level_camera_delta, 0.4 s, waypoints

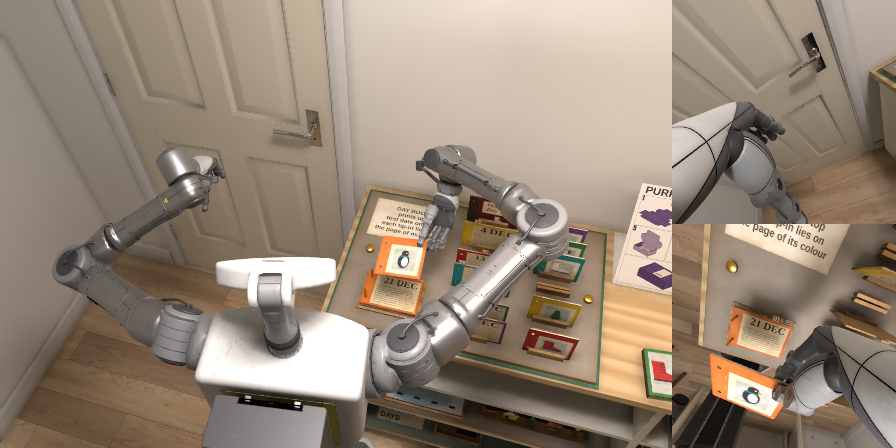R 142 1293 964, -52 28 -81, 23 96 18, 0, tips 17 43 133, 25 56 135, 7 57 135, -11 55 129. L -412 1233 1127, 0 100 0, -15 0 -99, 104, tips 9 10 133, 25 -112 135, 7 -113 135, -11 -113 131. Base. Camera 1523, -5 78 63, 100 6 0

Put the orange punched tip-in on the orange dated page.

R465591513473503506500t502519492i497488494m499493496r500500501 L500500500500500500500 B500500500
